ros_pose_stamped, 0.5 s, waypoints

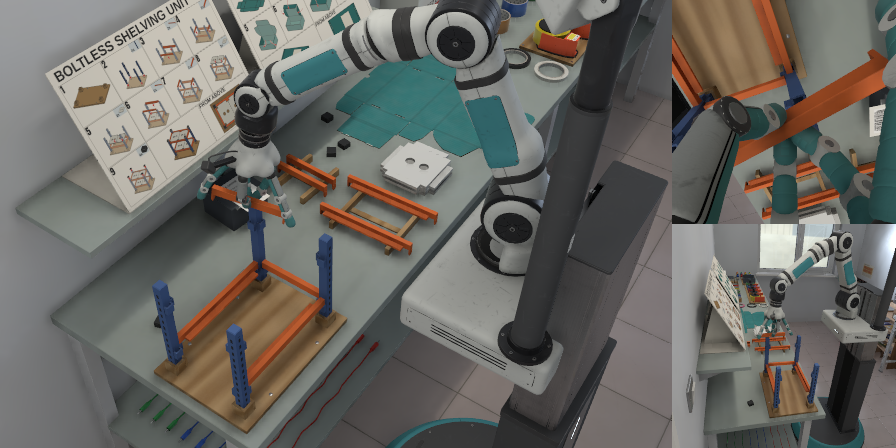R 554 159 312, 9 9 -99, 30 -95 -6, 8, tips 0 -11 146, 89 -29 145, 7 11 145, -6 10 146, -100 -33 140. Base. Camera -273 1051 1417, 41 -59 -70, -82 -57 1
pose: {position: {x: 0.5536, y: 0.1587, z: 0.3124}, orientation: {x: -0.986, y: -0.151, z: -0.052, w: 0.038}}
gripper: {position: 0.0079}
thumb: {thumb_x: 0.0000, thumb_y: -0.0110, thumb_z: 0.1462}
index: {index_x: 0.0892, index_y: -0.0288, index_z: 0.1449}
middle: {middle_x: 0.0066, middle_y: 0.0106, middle_z: 0.1453}
ring: {ring_x: -0.0065, ring_y: 0.0105, ring_z: 0.1461}
little: {little_x: -0.0995, little_y: -0.0326, little_z: 0.1402}
base: {forward: 0.0000, left: 0.0000, turn_left: 0.000}

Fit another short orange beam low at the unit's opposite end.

pose: {position: {x: 0.5294, y: 0.3542, z: 0.3100}, orientation: {x: -0.992, y: -0.101, z: -0.064, w: 0.049}}
gripper: {position: 0.0121}
thumb: {thumb_x: 0.0000, thumb_y: 0.0165, thumb_z: 0.1253}
index: {index_x: 0.0893, index_y: -0.0287, index_z: 0.1448}
middle: {middle_x: -0.0044, middle_y: -0.0104, middle_z: 0.1303}
ring: {ring_x: 0.0057, ring_y: -0.0124, ring_z: 0.1281}
little: {little_x: -0.1001, little_y: -0.0328, little_z: 0.1400}
